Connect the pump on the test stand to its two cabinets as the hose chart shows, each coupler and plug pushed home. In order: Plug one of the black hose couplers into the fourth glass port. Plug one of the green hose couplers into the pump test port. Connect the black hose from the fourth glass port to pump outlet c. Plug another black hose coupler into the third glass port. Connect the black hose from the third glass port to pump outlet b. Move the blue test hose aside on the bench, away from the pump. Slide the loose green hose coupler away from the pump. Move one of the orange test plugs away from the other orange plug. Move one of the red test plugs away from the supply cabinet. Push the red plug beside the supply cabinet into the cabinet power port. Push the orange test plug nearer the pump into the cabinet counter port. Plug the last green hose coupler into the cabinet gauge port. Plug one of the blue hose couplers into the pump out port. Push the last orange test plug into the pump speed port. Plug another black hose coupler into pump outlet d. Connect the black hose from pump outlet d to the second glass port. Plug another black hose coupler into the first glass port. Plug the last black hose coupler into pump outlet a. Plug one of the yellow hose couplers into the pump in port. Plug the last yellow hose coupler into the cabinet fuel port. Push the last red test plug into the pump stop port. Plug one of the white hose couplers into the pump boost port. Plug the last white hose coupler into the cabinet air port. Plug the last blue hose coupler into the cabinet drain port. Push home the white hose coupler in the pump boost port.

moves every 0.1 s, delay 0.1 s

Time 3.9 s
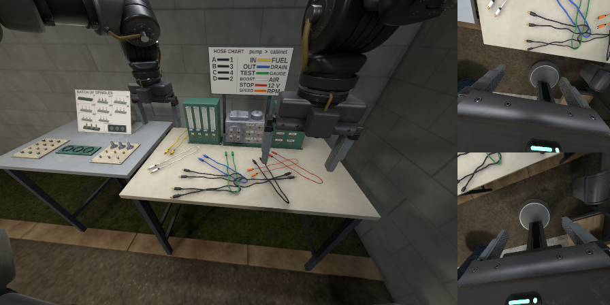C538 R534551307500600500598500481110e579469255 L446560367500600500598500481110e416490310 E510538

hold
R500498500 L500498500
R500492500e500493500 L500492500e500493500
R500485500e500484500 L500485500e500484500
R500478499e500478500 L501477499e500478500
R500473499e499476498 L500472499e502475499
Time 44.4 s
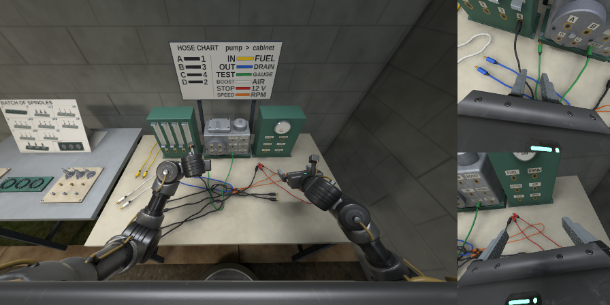C548 R570635347503558581599486506110e611635248 L465650363493580560600503507028e431639278 E500548

L449497471501497502500e502515457
Re512493503 L450497471501497502500e505512459
Re508495502 L449497471502497502500e510510460
L448497470502496502500
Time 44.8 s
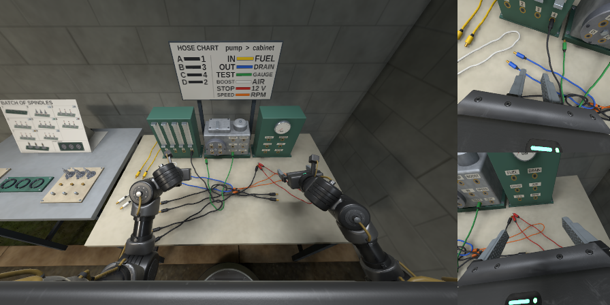C548 R570635347503558581599486506110e609637247 L444649351489579561599505511031e433645260 E500548

L450497471
L454497474501497502500
L460497477
L471497484501498502500
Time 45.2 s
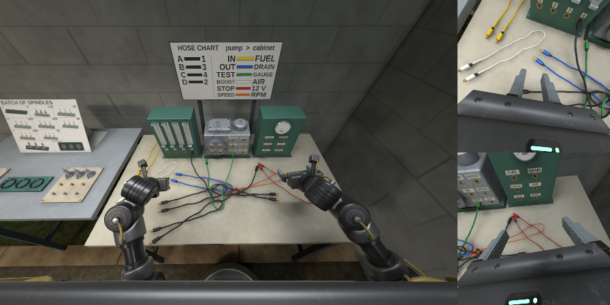C548 R571635347503558581599486506110e614634249 L425648340486578561599506514031e443647247 E500548

L481499489
L489499495e495501493
Re500500499 Le490502494
L498499499
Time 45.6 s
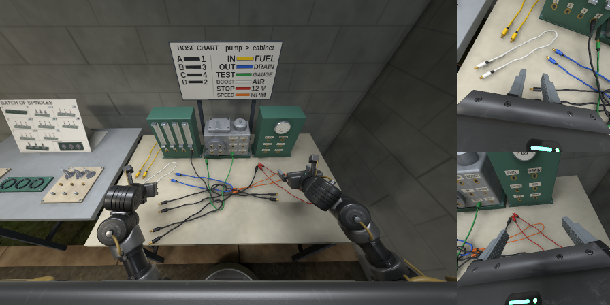C548 R570635347503558581599486506110e612635248 L416648335484577562598508516031e450647243 E500548

hold
hold
L500500500
hold
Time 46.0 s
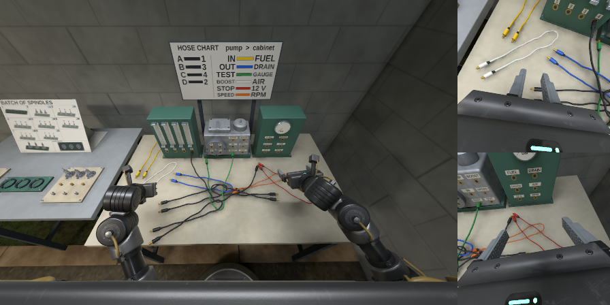C548 R570635347503558581599486506110e614634248 L416647335484577562598508516031e448647242 E500548

hold
hold
R495503503499501501496e506493516
R492508507498503501485e509485533
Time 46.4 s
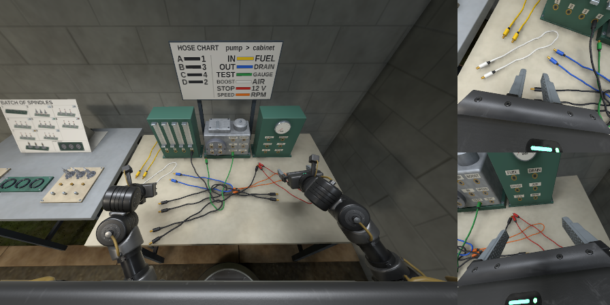C548 R571635347503558581599486506110e614634248 L416647335484577562598508516031e448647242 E500548

R489515515496505501500e504485545
R483523521494508502482e489491543
R476529527492510503500e475499541
R471532529491511504483e466502539
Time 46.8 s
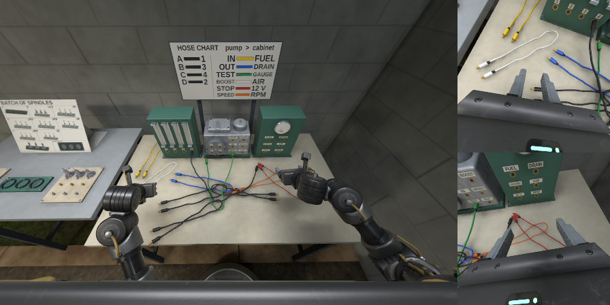C548 R566640352507562578599488500081e615629264 L416647335484577562598508516031e447647242 E500548

R470532530491511505500e462502537
R469533531491511506483e461500535
R470532531491511506500e461498533
R471532530491511506487
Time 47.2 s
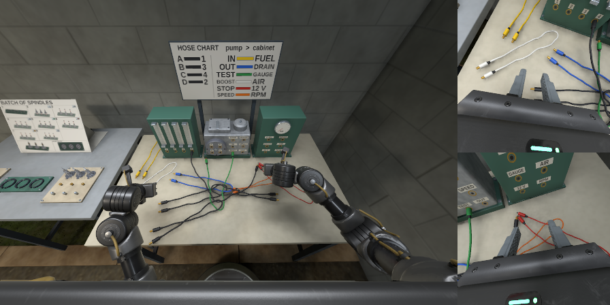C548 R555652364514572568599494486050e603629280 L416647335484577562598508516031e448647242 E500548

R473528527492510505500
R476524523493508505497
R482517516496506504500
R490511510498504503500
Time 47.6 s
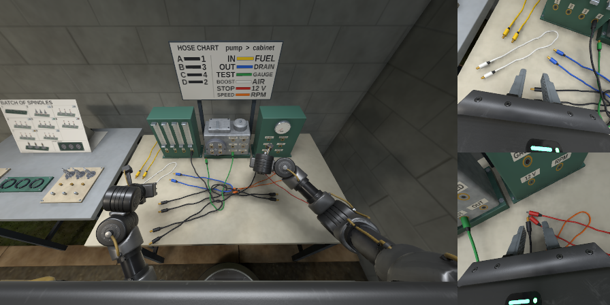C548 R544664375518580557596498472034e588627291 L416648335484577562598508516031e448647242 E500548

R495505505
R498501502
R499500500
hold
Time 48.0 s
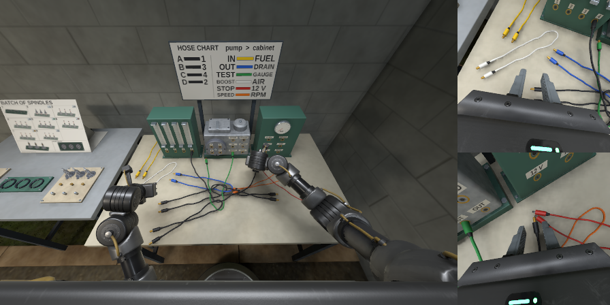C548 R541667378518582555595500469034e584625294 L416647335484577562598508516031e448647242 E500548

R500500500499500500500
hold
hold
hold
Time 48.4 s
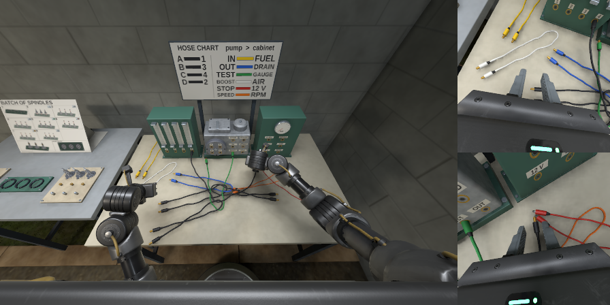C548 R541667378518582554595500469034e584626294 L416648335484577562598508516031e448647242 E500548

R500504498500500500495
R500509496500500500488
R500516495
R500520495
R500520496
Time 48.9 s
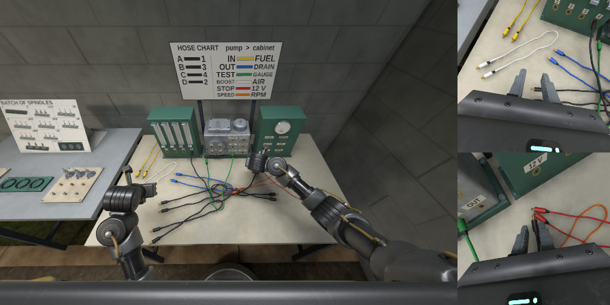C548 R541671377518582554595500469022e585626294 L416647335484577562598508516031e448647242 E500548

R500516497
R500511499
R500507500 L500500500
R500504502
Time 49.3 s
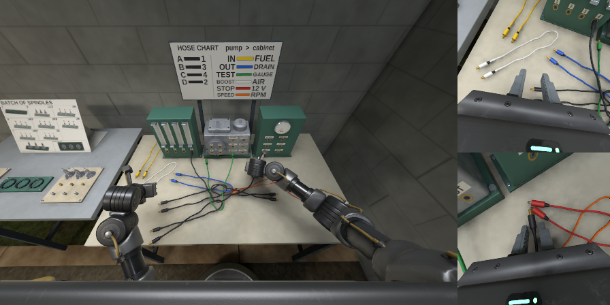C548 R541677376518582554595500469022e586625294 L416647335484577562598508516031e448647242 E500548

R501501505
R502500507
R502499507
hold
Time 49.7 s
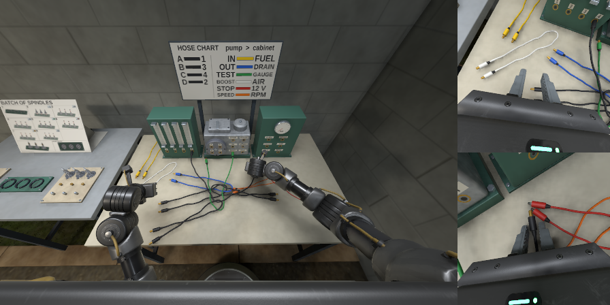C548 R542679378518582554595500469022e586625295 L416648335484577562598508516031e448647242 E500548

hold
R500500500
R501500500501501500478
hold
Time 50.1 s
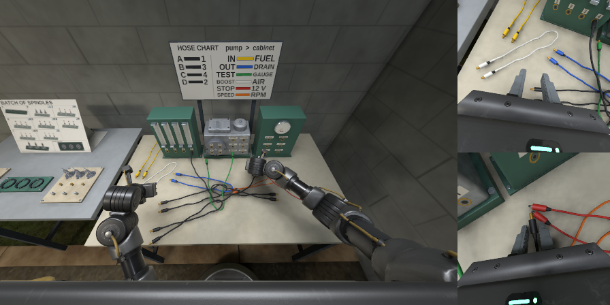C548 R542678379518582554595500469022e586624296 L416648335484577562598508516031e448647242 E500548

R500500500500500500500
hold
hold
hold
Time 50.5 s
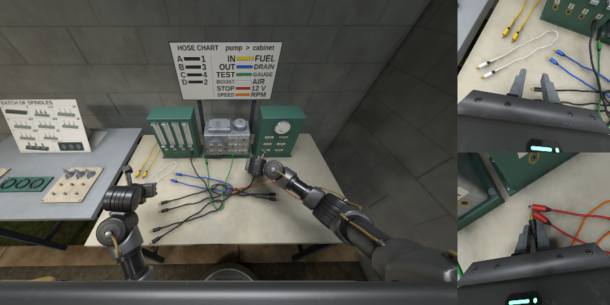C548 R542678379518582554595500468013e586624296 L416648335484577562598508516031e448647242 E500548

hold
hold
R500495499
R499490498
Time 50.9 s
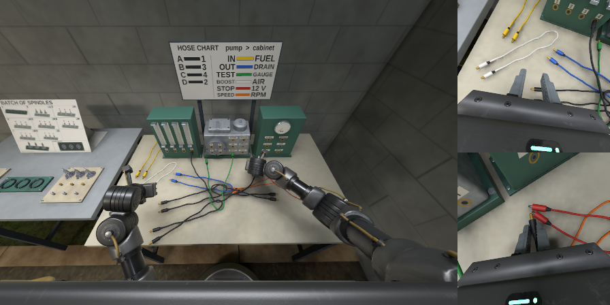C548 R542678379518582554595500468013e586624296 L416648335484577562598508516031e448647242 E500548

R499482497
R498478496
R499480496
R499485497
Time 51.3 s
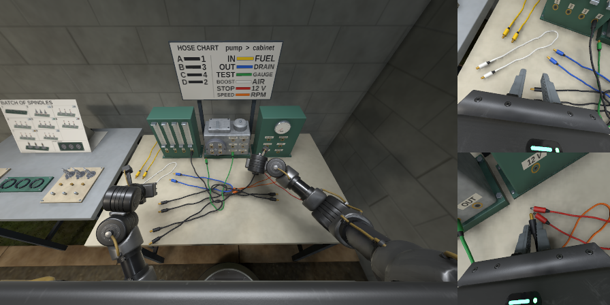C548 R541671378518582554595500469013e585625294 L416648335484577562598508516031e448647242 E500548

R496488499500499500500
R491488500500498500500
R482486501500496500500
R472482502500494500500
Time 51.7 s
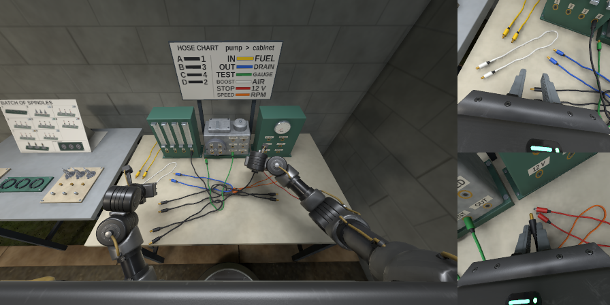C548 R539666377517582555595500470013e583627293 L416648335484577562598508516031e447647242 E500548

R460482503500493500500
R452486504501492500500
R446492504501491500500
R445497504500490500500e470484519
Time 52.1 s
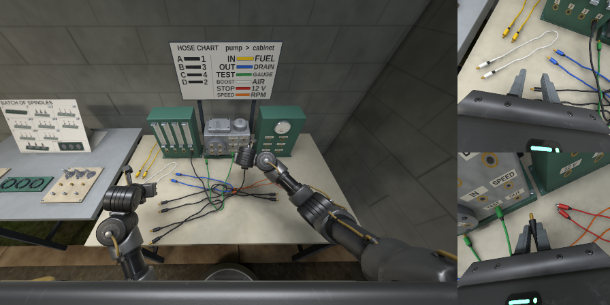C548 R523660379511582557598500480013e574625297 L416648335484577562598508516031e448647242 E500548

R444500504500490500500
R444501504500491500500
R448504503500492500500
R456504502500493501500
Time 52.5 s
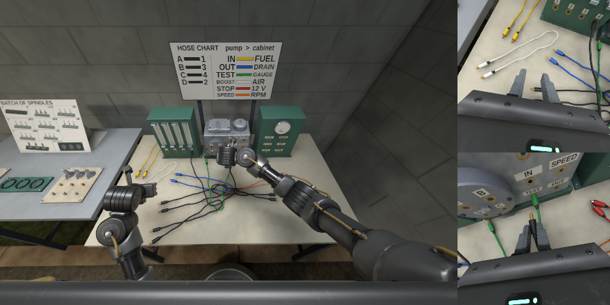C548 R500660381505582558600499493013e561619304 L416648335484577562598508516031e447647242 E500548

R470504501500494501500
R482503500
R491501501500498500500
R496501500
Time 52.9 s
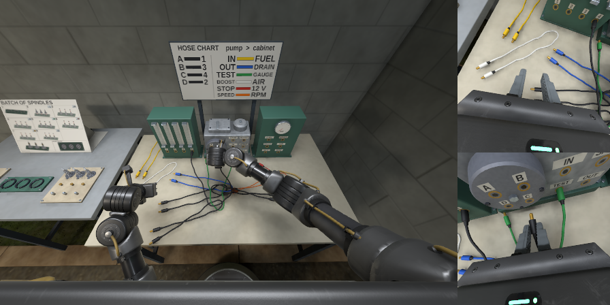C548 R489662381500582558600500500013e553615307 L416648335484577562598508516031e447647242 E500548

hold
hold
hold
hold
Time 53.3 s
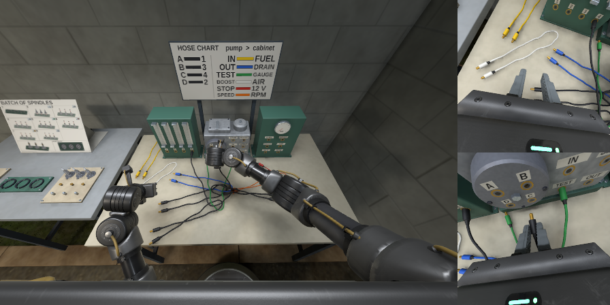C548 R489662381500582558600500500013e552614307 L416648335484577562598508516031e448647242 E500548

hold
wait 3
R501499503
R503499508
R504499513
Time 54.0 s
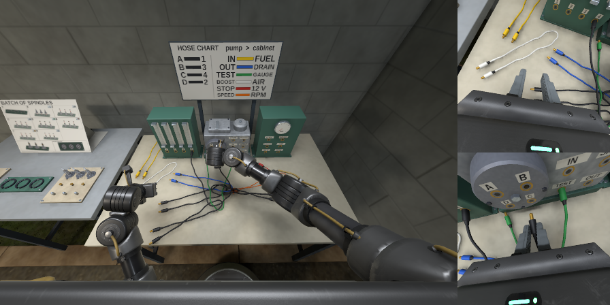C548 R489662382500582558600500500013e552614307 L416648335484577562598508516031e447647242 E500548

R504499516
R503499515501500501500
R502499513
R501500510
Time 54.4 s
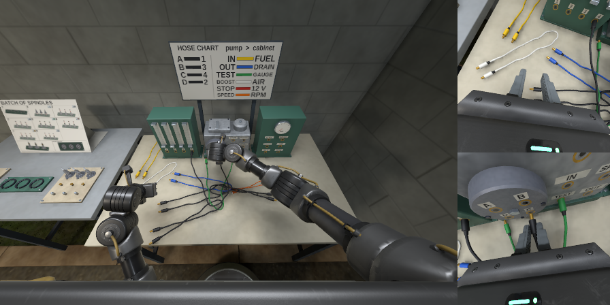C548 R491662388500581558600500500013e551611309 L416648335484577562598508516031e448647242 E500548

R500499508
R501500506
hold
hold
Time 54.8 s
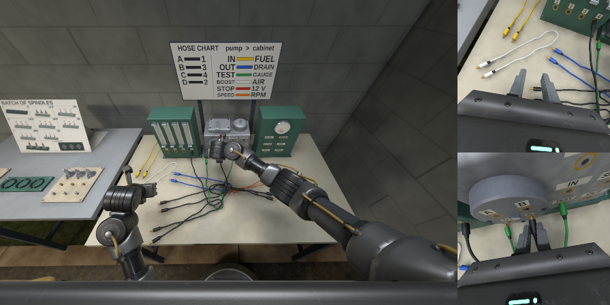C548 R490662390499581558600500501013e550609311 L416648335484577562598508516031e447647242 E500548

hold
R501500504
R501500507502501500500
R501501513503501500500
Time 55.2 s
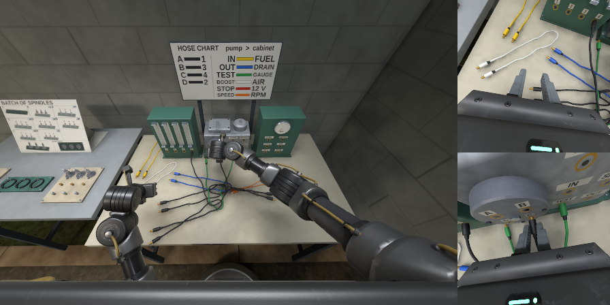C548 R490662391499581558600500501013e550609311 L416648336484577562598508516031e447647242 E500548

R501501519504500500500
R501500518
R501500514
hold
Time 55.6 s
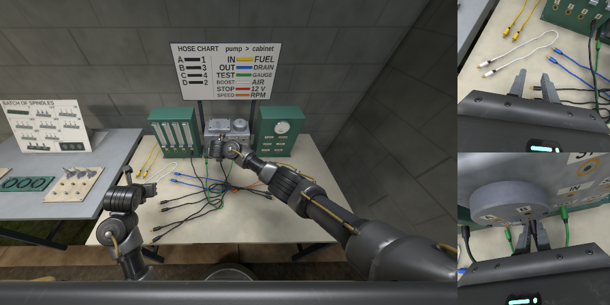C548 R490662394500581559600500501013e548608313 L416647336484576562598508516031e447647244 E500548

hold
hold
R501500508502501501500
R501500503500501501500
R501500499
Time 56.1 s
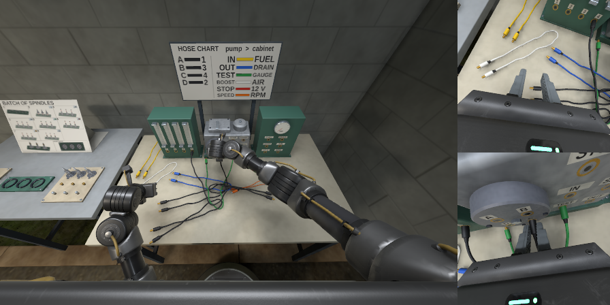C548 R490662393500581559600500501013e548608313 L416647336484577562598508516031e447647243 E500548

R501500498500500500500
R501500498
R501500498
hold
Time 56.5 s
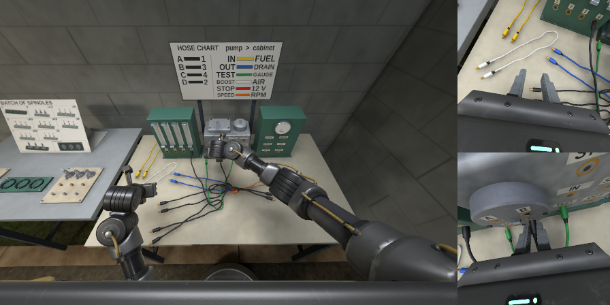C548 R490662392499581558600500501013e549609311 L416648335484577562598508516031e448647242 E500548

hold
R501500499500500500512
R501499498
R501493494
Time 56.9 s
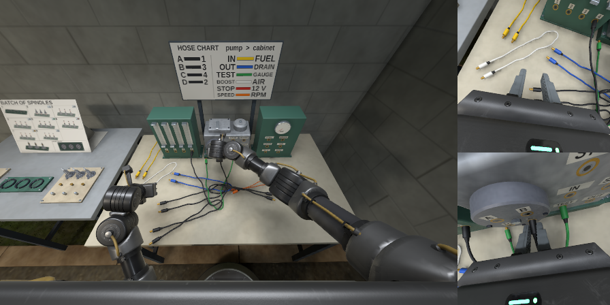C548 R490662392499581559600500501013e549609311 L416648335484577562598508516031e448647242 E500548

R500485488e505503499
R500476481
R500468477
R501470478
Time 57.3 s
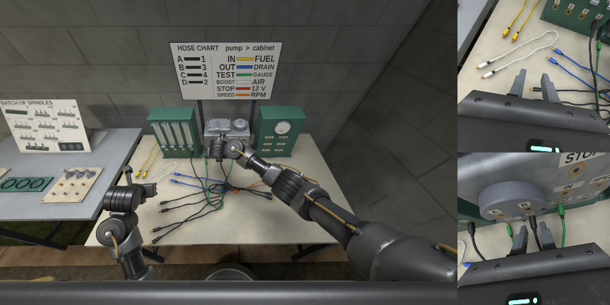C548 R491657387499581559600500501025e552611310 L416648335484577562598508516031e447647242 E500548

R501477483
R500488491
hold
R500500500
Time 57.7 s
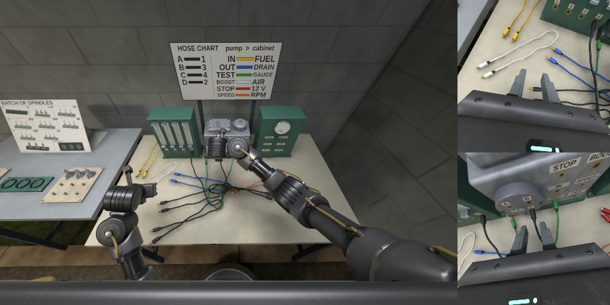C548 R491647381499581559600501501025e552615307 L416648335484577562598508516031e447647242 E500548

hold
hold
R500501497499498500500
R499502495499496500500
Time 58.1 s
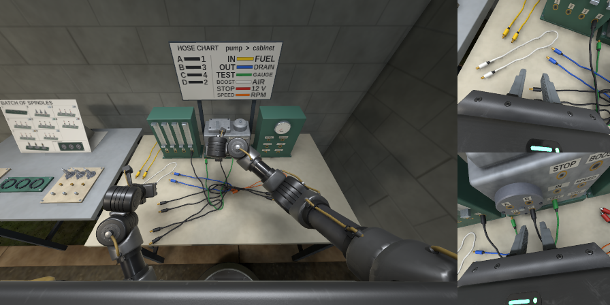C548 R491647381499581559600500501025e551615306 L416648335484577562598508516031e447647242 E500548

R498505492499491500500
R497506489499487499500
R497508486498483499500
R496509483497481499497
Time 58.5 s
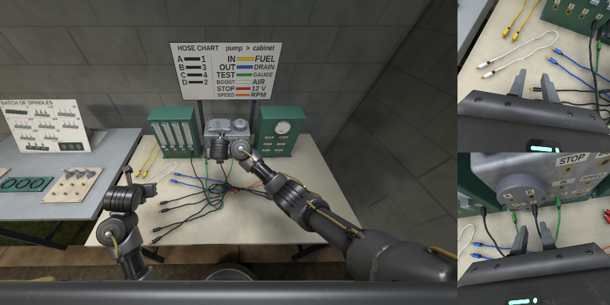C548 R490649378493582557599500512025e553618304 L416648335484577562598508516031e447647242 E500548

R496510482497480500500
R496510482497480500500
R496511481497480499500e500508492
R496510481498480499500
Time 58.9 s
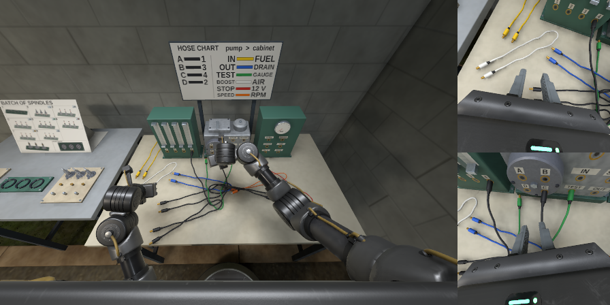C548 R488653371479584550592500538022e553623299 L416648335484577562598508516031e447647242 E500548

R496510481498480498500
R497510482497480498500
R497509481497480498500
R497510481497480498497
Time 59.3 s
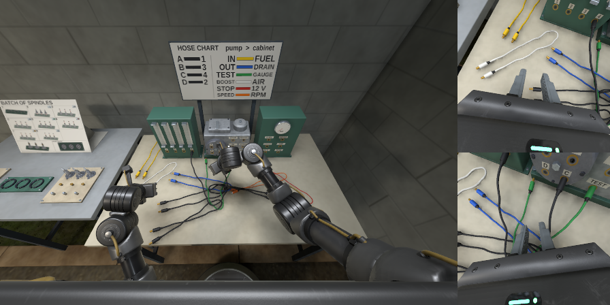C548 R487656363469586540578500562022e553625297 L416648335484577562598508516031e447647242 E500548

R497510481498480498500
R497510481498480498500e508495508
R498510481498479498500e514491513
R499510481498480498500e517488516
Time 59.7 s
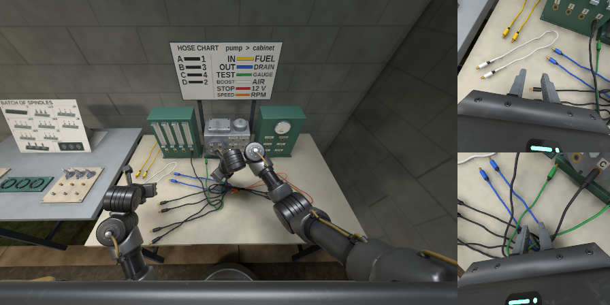C548 R485660355461588528558500581019e554624298 L416648335484577562598508516031e448647242 E500548

R499510481498480497500e517486516
R499509481499480497500e515485516
R498508483499481498500e512486514
R499507485499484498500e509489511
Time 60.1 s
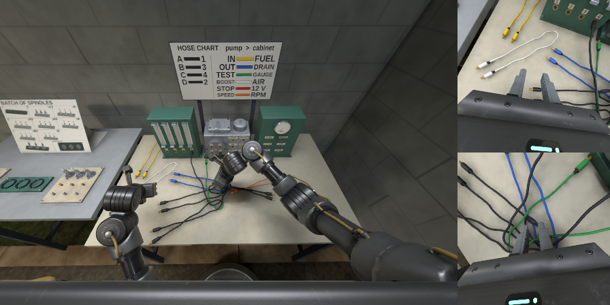C548 R484664348458590515533499594019e560619304 L416648335484577562598508516031e447647242 E500548

R500505490499489499500e505491509
R500503494499493499500e504493507
R500502497e503494505
Re503495504
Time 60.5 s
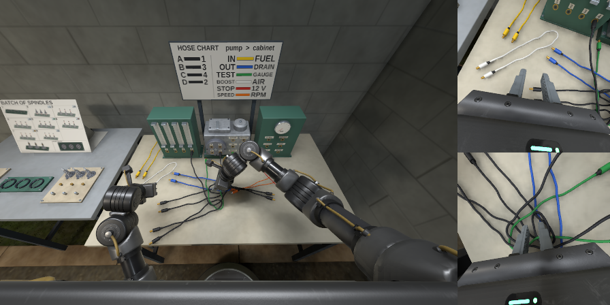C548 R484667343458591507517500599019e563615307 L416648335484577562598508516031e448647242 E500548

hold
Re504496504
hold
hold
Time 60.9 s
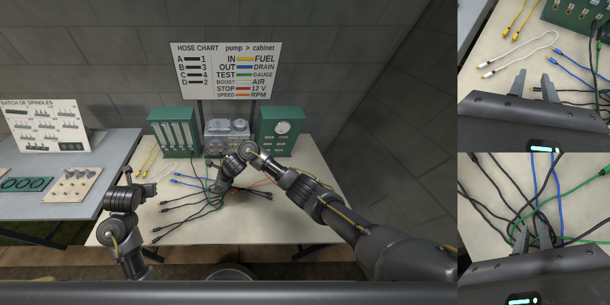C548 R484667343458591506516500599019e564614309 L416648335484577562598508516031e448647242 E500548

hold
R500500500500499500503
hold
R500500500500500500510
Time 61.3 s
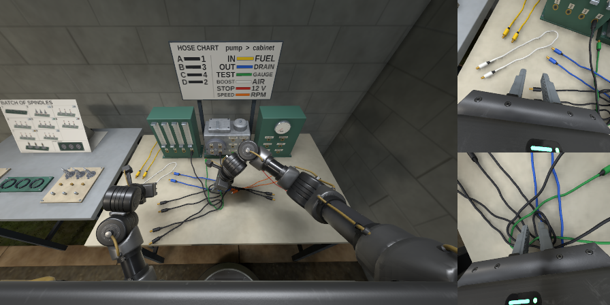C548 R484667343458591506515500599019e565613309 L416648335484577562598508516031e448647242 E500548

hold
R500500499500500500504
hold
hold
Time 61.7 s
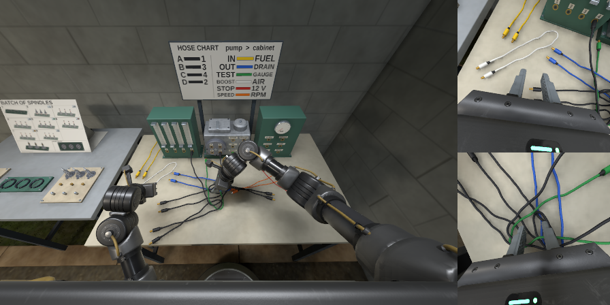C548 R484667343458591506515500599033e565613309 L416648335484577562598508516031e448647242 E500548

hold
R500499501
R497497503502502502500
R492494506504504506500
R489490511507508510500e507518484
R490483517510512513500e508526476
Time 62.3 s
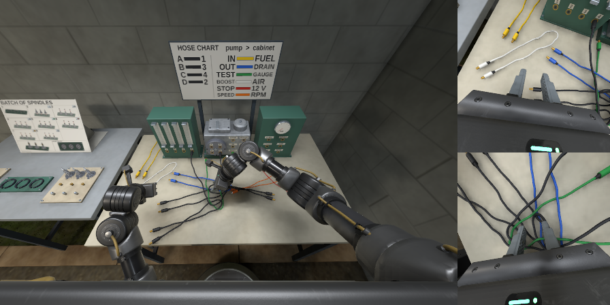C548 R483666344456589509518498598033e566614308 L416648335484577562598508516031e448647242 E500548

R497478524511517515500e511531469
R510473531512523515500e514534462
R531471536512529514500e517536454
R555473535511535511500e519536447
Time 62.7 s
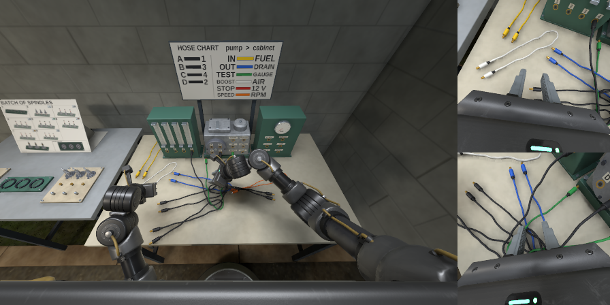C548 R482658353445577533540490591033e569625297 L416648335484577562598508516031e448647242 E500548

R581477530508539509500e521535441
R603484519505542506500e521532437
R619491503501542503500e521526435
R627497485497542501500e522520434
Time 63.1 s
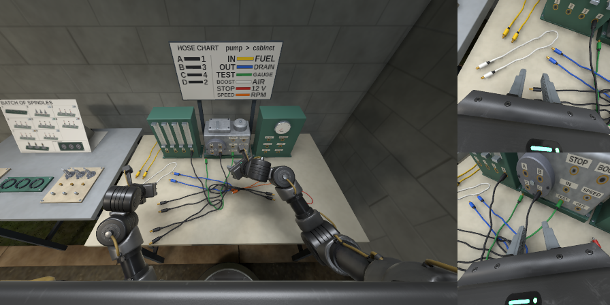C548 R511648365461565565580489559033e576639276 L416648335484577562598508516031e448647242 E500548

R623499468494539500500e522513438
R615500455493535499500e524508443
R599499450492530499500e527502451
R583498451493525500500e528498459
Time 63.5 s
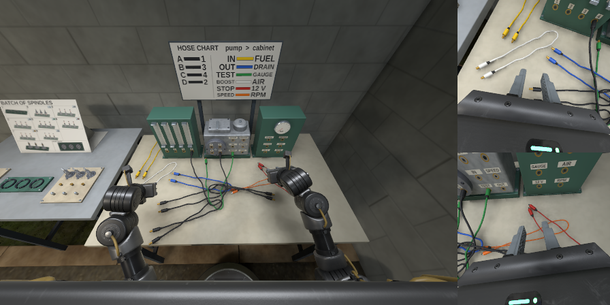C548 R558648354497570571599492511033e580646250 L416648335484577562598508516031e448647242 E500548

R563497456494519500500e525496467
R545497466495514500500e520496477
R527498479497509499500e515497487
R512499491e509498495
